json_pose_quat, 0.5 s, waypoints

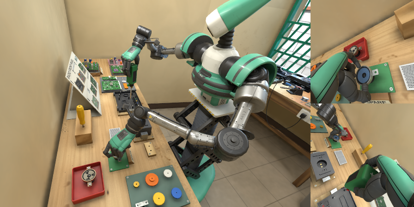R 448 -163 285, 0 0 -100, 82 57 0, 36, tips 16 19 124, 23 70 125, 7 70 125, -10 43 56, -22 42 51. L 571 162 54, -1 0 -100, -94 -33 1, 28, tips 16 -17 108, 16 -77 109, 6 -44 64, -10 -40 58, -21 -40 52. Base. Camera 634 612 630, -34 -76 -55, -93 34 12
{"right": {"position": [0.448, -0.163, 0.285], "rotation": [0.000, -0.464, -0.886, 0.001], "gripper": 0.036, "thumb": [0.016, 0.019, 0.124], "index": [0.023, 0.070, 0.125], "middle": [0.007, 0.070, 0.125], "ring": [-0.010, 0.043, 0.056], "little": [-0.022, 0.042, 0.051]}, "left": {"position": [0.571, 0.162, 0.054], "rotation": [0.003, 0.816, -0.579, -0.002], "gripper": 0.028, "thumb": [0.016, -0.017, 0.108], "index": [0.016, -0.077, 0.109], "middle": [0.006, -0.044, 0.064], "ring": [-0.010, -0.040, 0.058], "little": [-0.021, -0.040, 0.052]}, "base": [0.000, 0.000, 0.000]}

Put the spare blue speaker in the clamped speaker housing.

{"right": {"position": [0.448, -0.163, 0.286], "gripper": 0.021, "thumb": [0.019, 0.056, 0.111], "index": [0.022, 0.051, 0.119], "middle": [0.006, 0.053, 0.118], "ring": [-0.011, 0.042, 0.056]}, "left": {"position": [0.568, 0.159, 0.071], "rotation": [0.004, 0.816, -0.578, -0.002], "gripper": 0.013, "thumb": [0.017, -0.028, 0.105], "index": [0.018, -0.065, 0.104], "middle": [0.006, -0.045, 0.063], "ring": [-0.011, -0.043, 0.055], "little": [-0.021, -0.041, 0.051]}}
